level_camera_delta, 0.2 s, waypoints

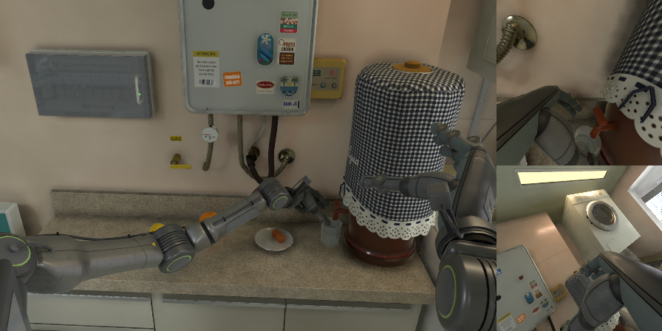R 228 248 531, -38 15 91, 82 -40 41, 114, tips 18 -13 147, 25 124 148, 5 125 149, -15 125 145, -33 123 122. L 261 739 1148, 75 66 -3, -5 1 -100, 86, tips 18 -3 148, 28 -108 149, 8 -107 149, -12 -47 78, -25 -47 71. Camera 854, 1 44 90, 100 -1 0

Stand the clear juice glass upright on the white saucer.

R501500499500500500500 L509526492500502504499t500500500i500500500m500500500r500500500l500500500
